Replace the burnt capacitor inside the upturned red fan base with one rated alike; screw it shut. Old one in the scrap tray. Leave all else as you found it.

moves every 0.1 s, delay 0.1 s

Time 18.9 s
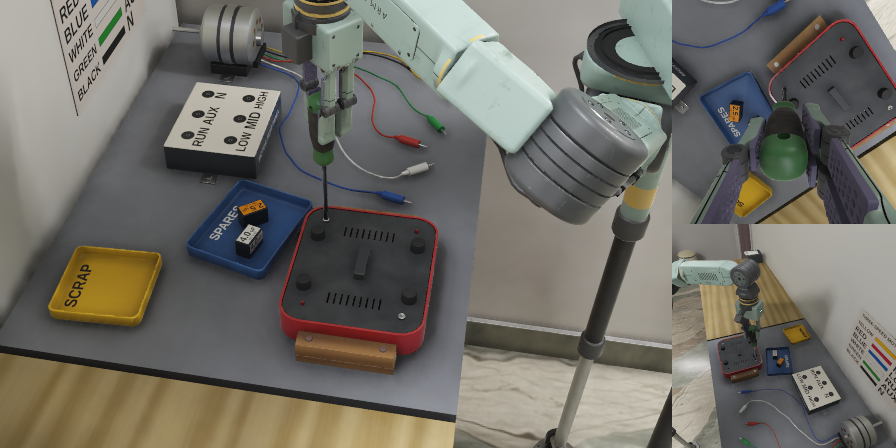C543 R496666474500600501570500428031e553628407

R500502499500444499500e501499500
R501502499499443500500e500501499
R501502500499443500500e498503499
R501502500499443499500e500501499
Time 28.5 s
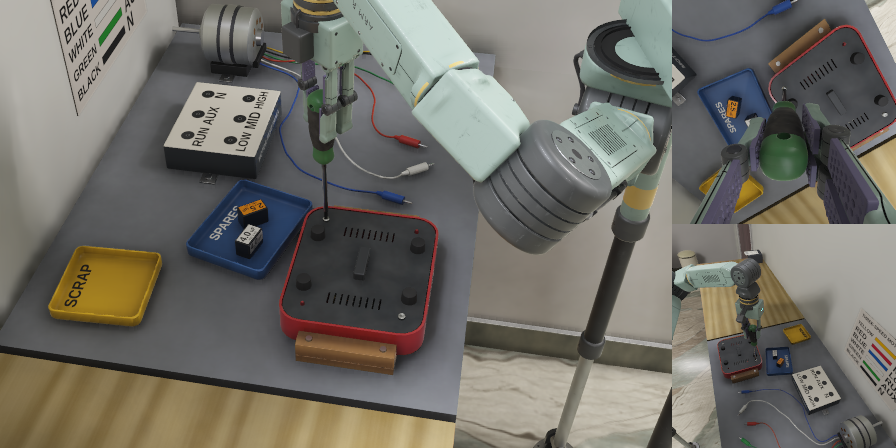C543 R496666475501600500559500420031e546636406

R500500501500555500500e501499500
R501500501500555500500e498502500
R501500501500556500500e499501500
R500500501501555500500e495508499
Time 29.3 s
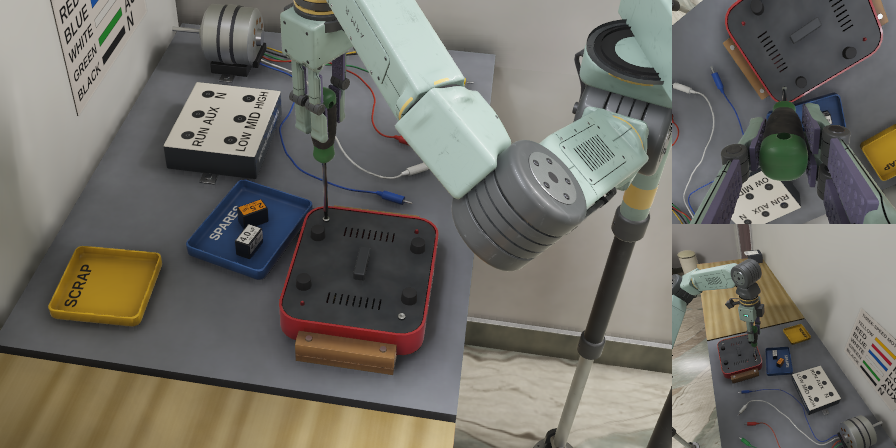C543 R496666475501600500432501426031e542642407

R500502500500456500500e517478499
R499502500500446500500
R499502500500444500500e517478501
R499502499500443500500
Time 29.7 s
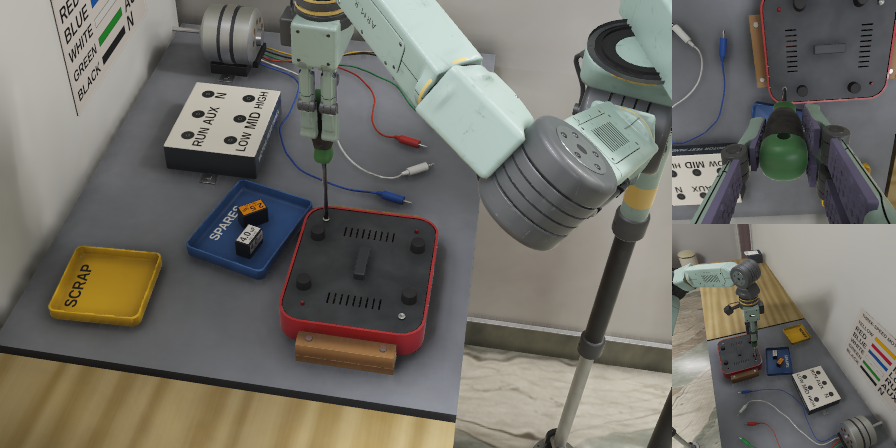C543 R496666475500600500484500401031e547635406

R499502499500443500500e513484502
R500502499500443500500e507492501
R500502499499442500500e503497500
R500502499500442500500e503498500
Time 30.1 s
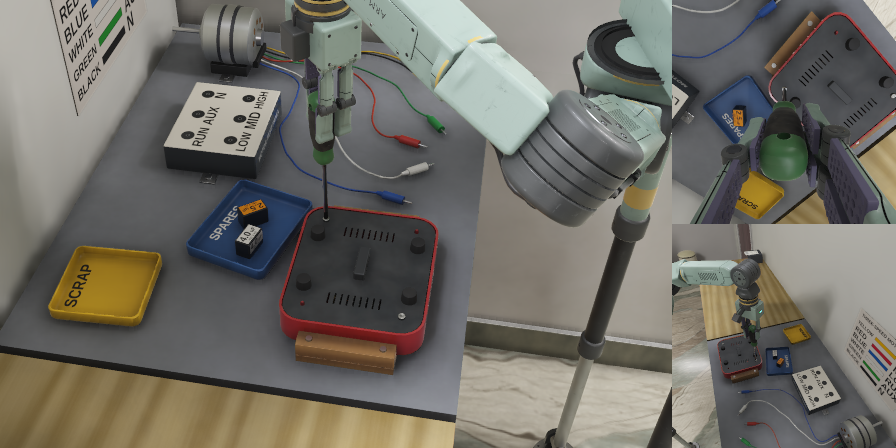C543 R496666475500600500562500421031e552628407

R500502499500443500500e504497500
R500502499500443499500e503497500
R500502499500444499500e500501499
R501502499499444500500e499503499
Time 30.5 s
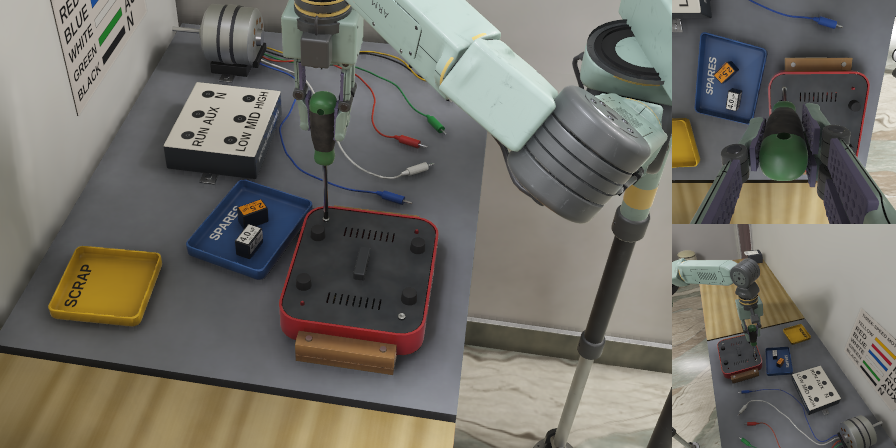C543 R496666474500600501600500491031e553627407

R501502500499443500500e499501500
R501502500499443499500e501499500
R501502500500442499500e500500500
R501502500500443499500e500501499
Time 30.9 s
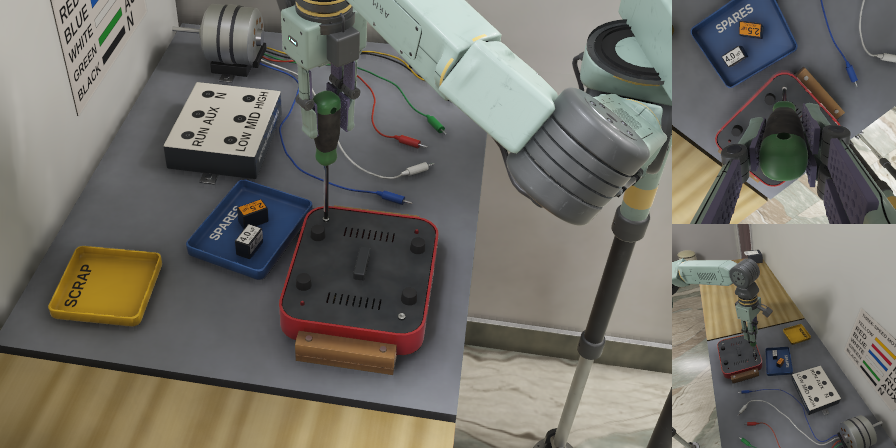C543 R496666474500600500575500566031e553628407

R501502500500443499500e500499500
R501502501500443499500e500499500
R501502501500442499500e499501500
R501502501500443499500e498502500
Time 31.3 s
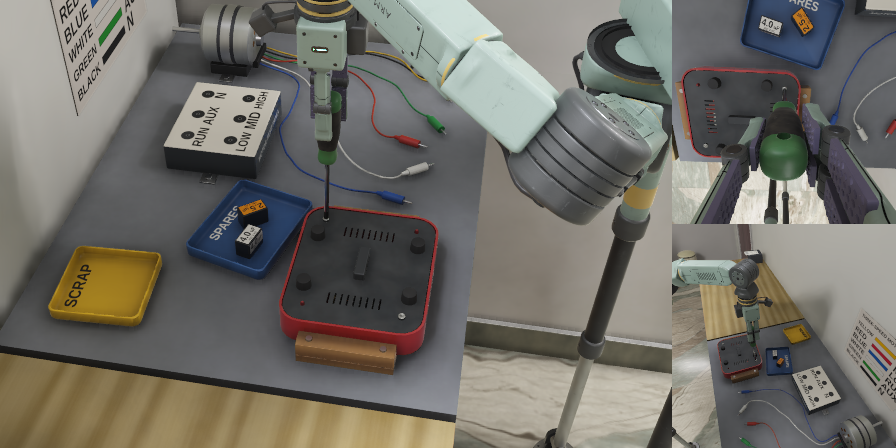C543 R497666474500600500504500600031e553627407

R500502501500442499500e499500501
R500502501500442499500e500499501
R500502501500446499500e501498501
R500502501500466499500
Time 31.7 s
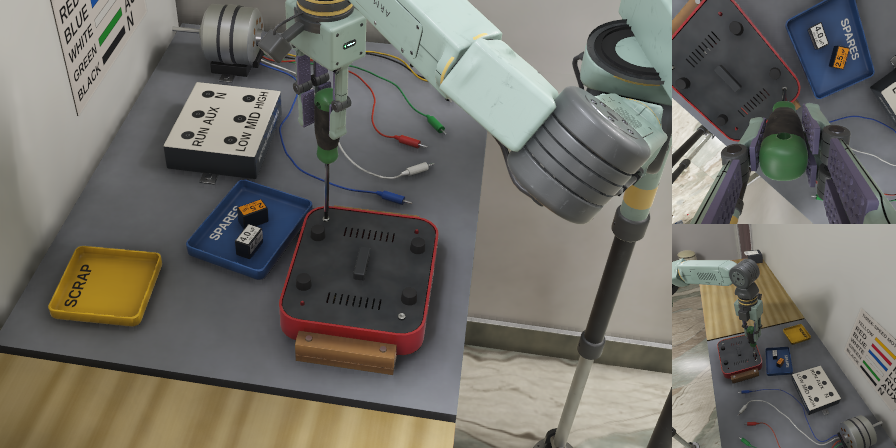C543 R497666475500600500430500571031e553627407

hold
R500502500500497500500
hold
R500502500
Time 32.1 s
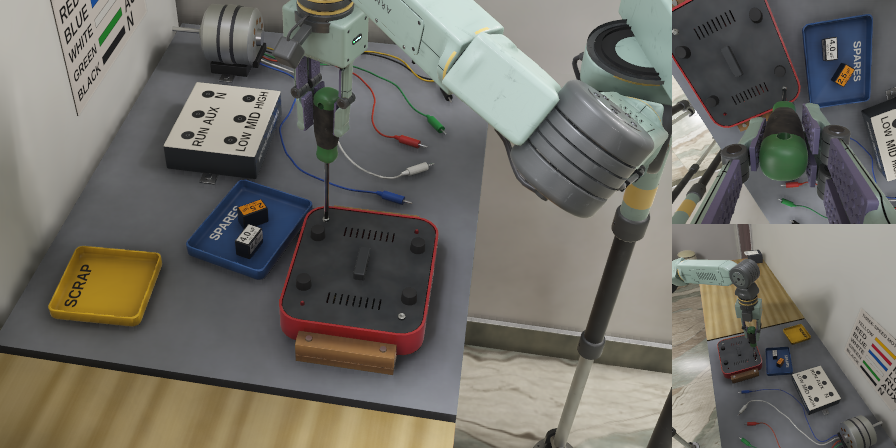C543 R497666475500600500417500556031e554626408

hold
R500500500500502500500
R500498500500509500500
R500498500500526500500
R500499499500544500500
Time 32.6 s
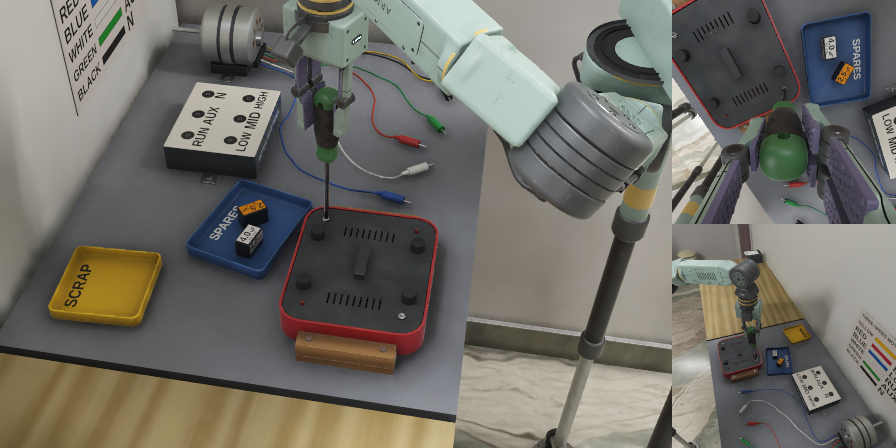C543 R497666475500600500420500561031e553627408

R500500499500554499500
R500500499500554499500e486519498
R500500500500554500500e496506499
R500500500500555500500e500501499
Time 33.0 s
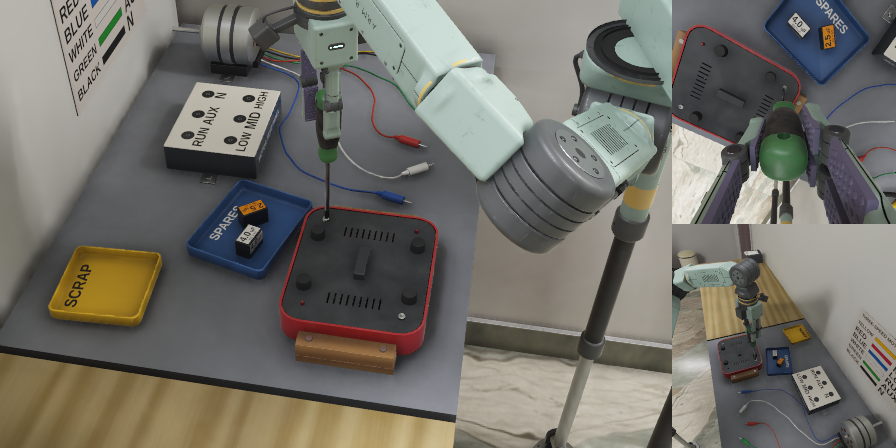C543 R497665474501600500479500598031e547636406

R500500499501556500500e501500499
R499500499501554500500e503498499
R499500499500555500500e499502500
R499500500500554500500e497503501
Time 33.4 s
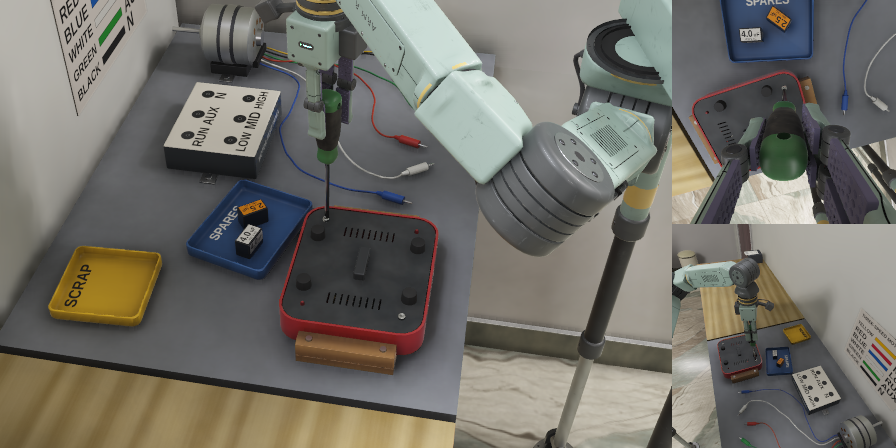C543 R496665474500600501556499583031e547636406

R499500500500554500500e500499501
R500500500500555500500e503495500
R500500500500555501500e499501500
R499500501500555500500e498502500
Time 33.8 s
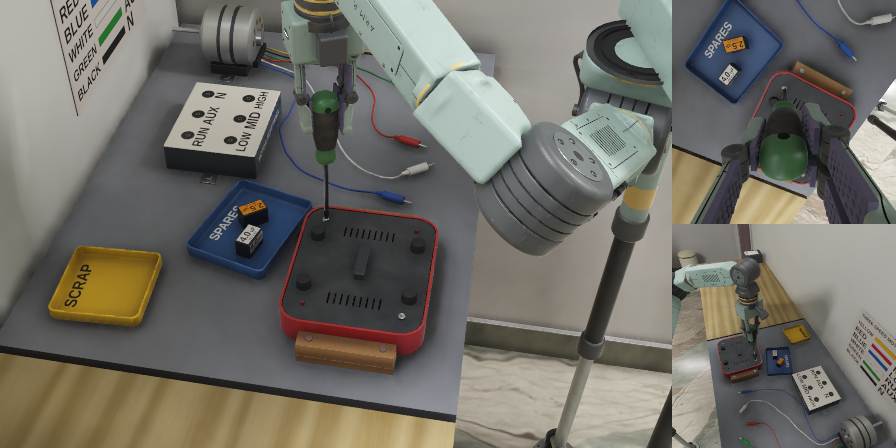C543 R496665474501600500598499518031e547636406

R499500501500556500500e499499501
R499500501500555500500e500498501
R500500500500555500500e500500500
R500500500500556500500e499501500
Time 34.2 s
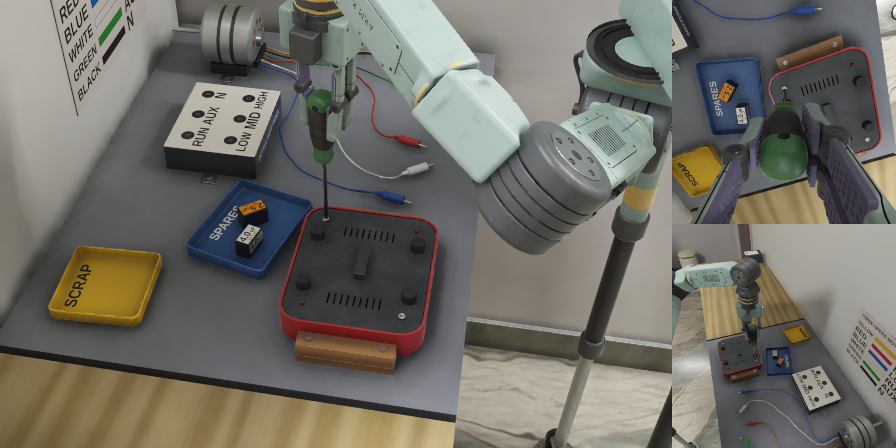C543 R496665474500600500581500442031e546636406

R500500501500555500500e499501500
R500500501500555500500e499500500
R500500501500556500500e502497500
R501500501500555500500e497505499
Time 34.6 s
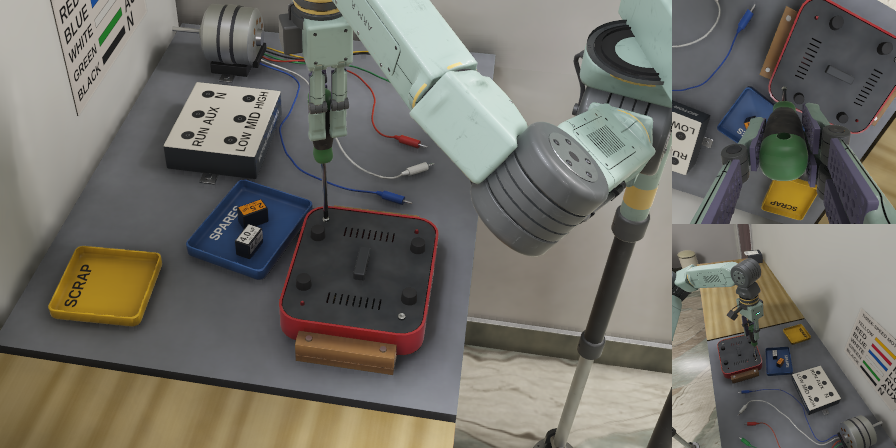C543 R496665475501600500514500401031e546636407

R501500501500555501500e495508499
R500500501500552500500e495508499
R500501500500534500500
R500503500500510500500
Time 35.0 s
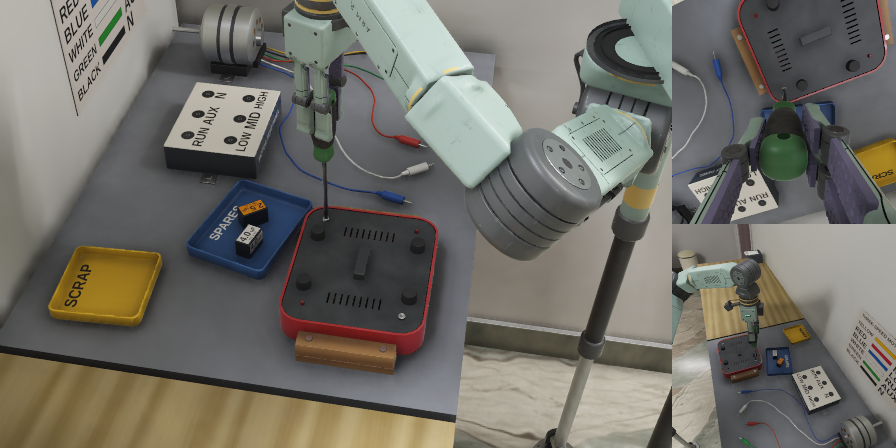C543 R496665475500600500440500420031e544638407

R500503500500479500500
R499503500500456500500e517478500
R499502499500446500500e517478501
R499502499500444500500
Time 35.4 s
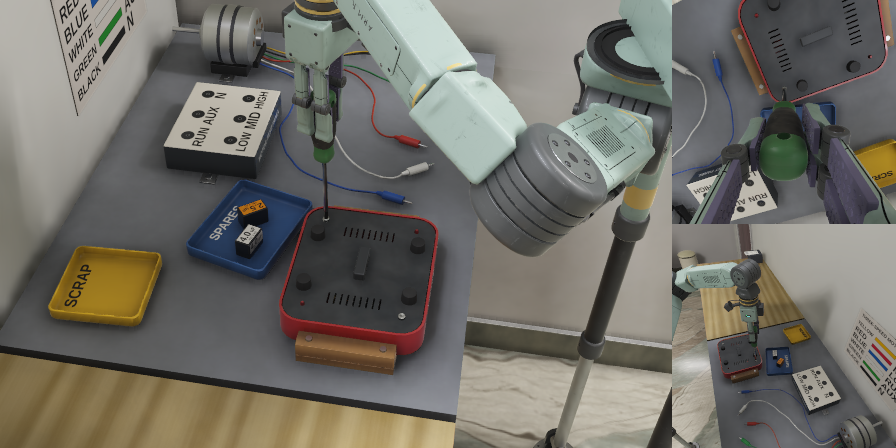C543 R496666475500600500448500415031e547635407

R499502499500443500500e515480503
R500502499500443500500e510487502
R500502499499443500500e502498500
R500502499500444500500e499503499
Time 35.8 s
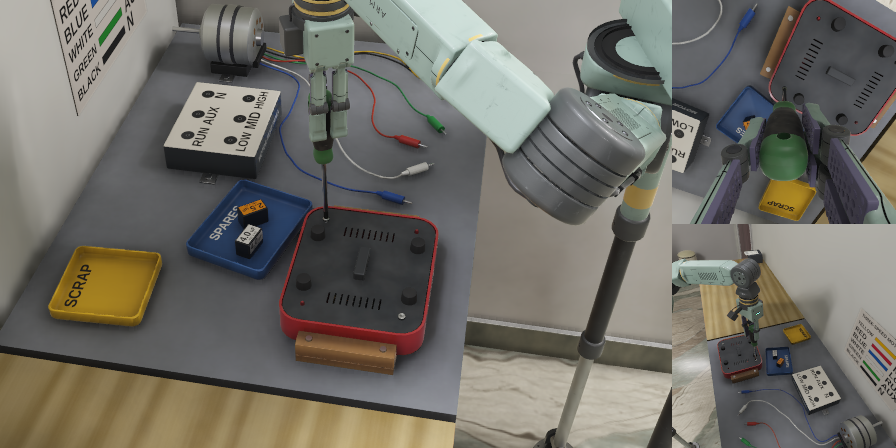C543 R496666475500600501535500406031e552628408

R500502499500443500500e501500500
R500502499500442500500e502499500
R500502499500443499500e499502499
R500502499500442499500e498503499
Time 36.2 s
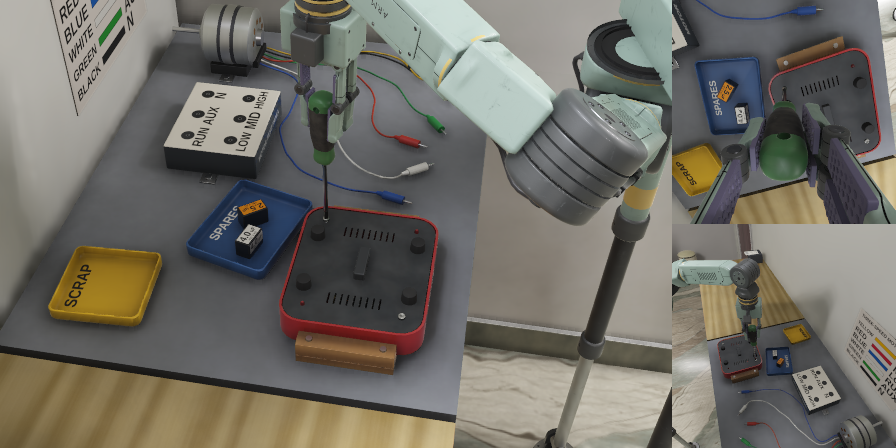C543 R496666474500600501587500451031e553628407

R501502500499442500500e503496501
R501502500499443500500e503497501
R501502500500443500500e501500500
R501502499500443499500e500500500
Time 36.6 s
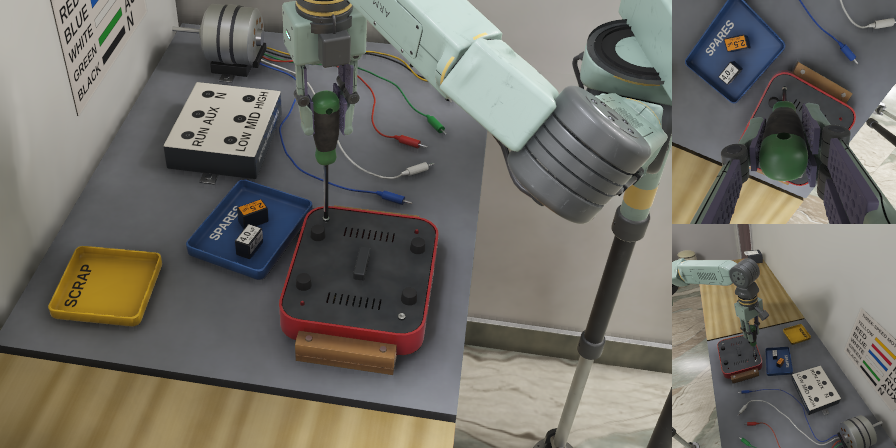C543 R496666474500600500595500531031e553627407

R501502500500443499500e501498500
R501502500500443499500e500500500
R501502501500443499500e498502500
R501502501500444499500e499500501
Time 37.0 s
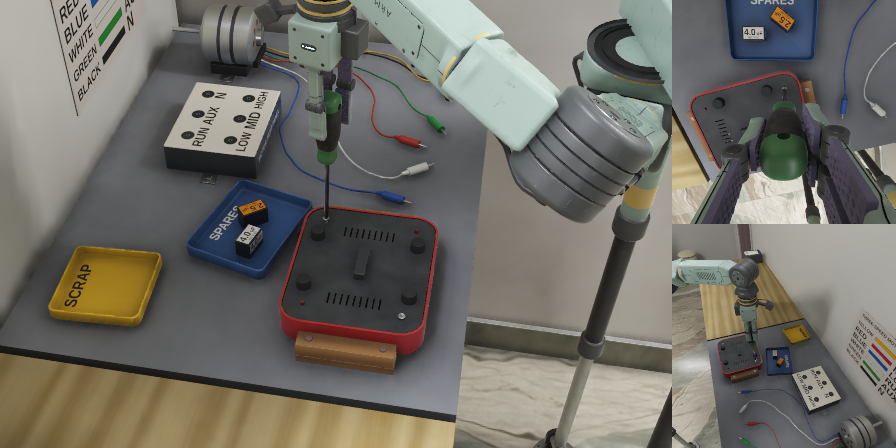C543 R497666474500600501533500594031e553627407

R501502501500443499500e500499501
R500502501500443499500e499501500
R500502501500443499500e499499501
R500502501500448499500e497503499
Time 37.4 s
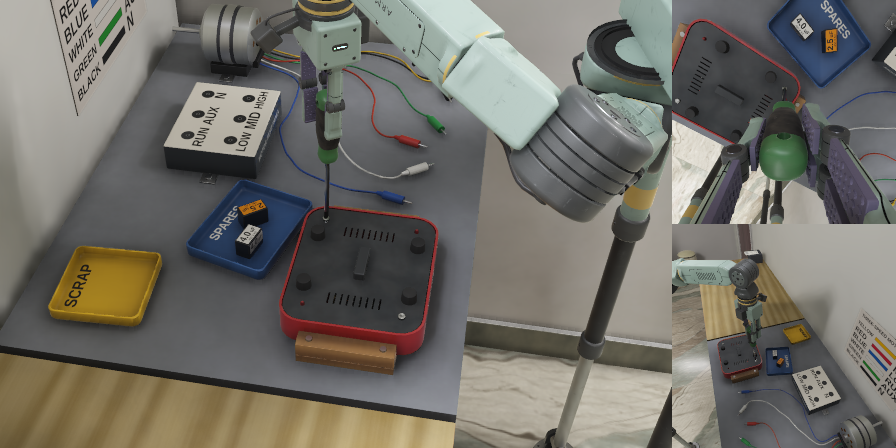C543 R497666474500600500454500589031e553627407

R500502501500465500500e496506498
hold
hold
hold
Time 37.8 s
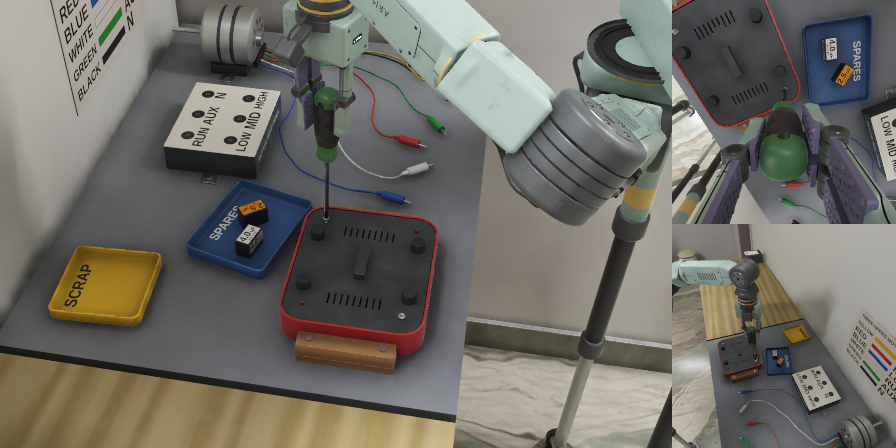C543 R497666475500600500417500556031e552628407

R500500500500502500500
R500498500500508500500
R500498500500526500500
R501499499500544500500
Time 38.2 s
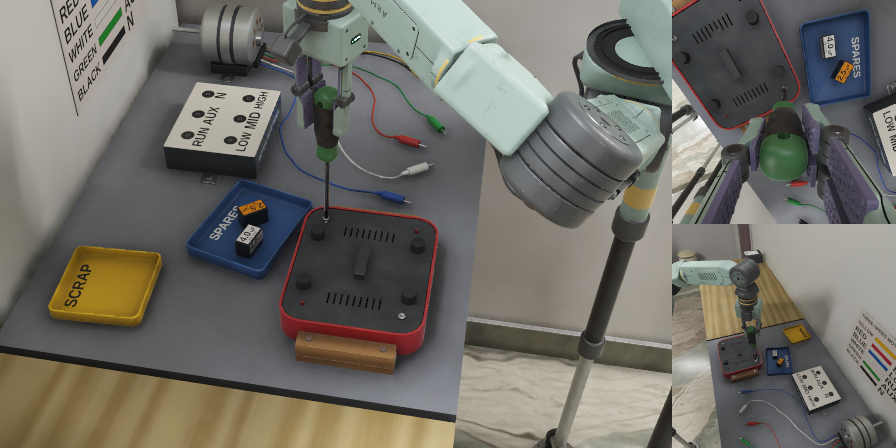C543 R497665475500600500423500563031e552628407

R500500499500554500500e486521497
R500500499500555500500e493511499
R500500500500556500500e498503500
R500500500500555500500e502497500
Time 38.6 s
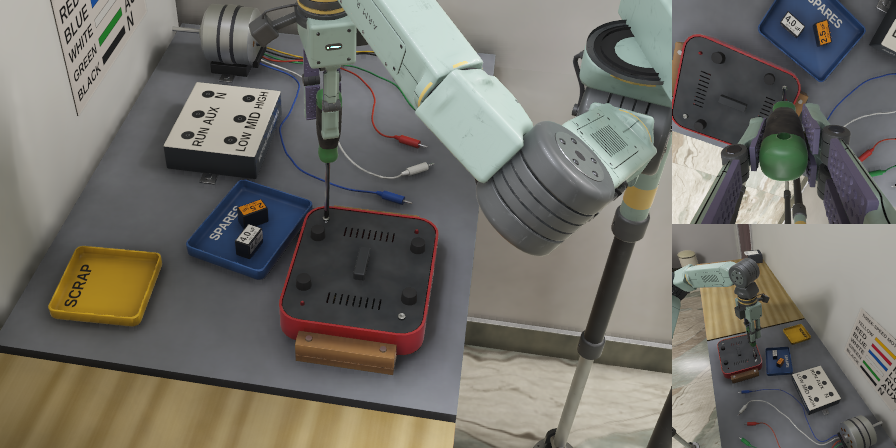C543 R497665474500600500488500599031e547636406

R499500499500555500500e499501500
R499500499500554500500e498503500
R499500500500554500500e500500500
R499500500500556500500e502496500
